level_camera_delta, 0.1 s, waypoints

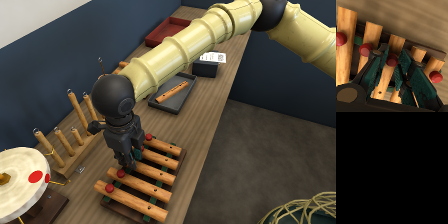R -107 508 298, 0 100 -1, 39 1 92, 23. Base. Camera 592, 0 73 68, 100 0 0

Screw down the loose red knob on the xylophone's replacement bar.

R500500500500425501500 B500500500
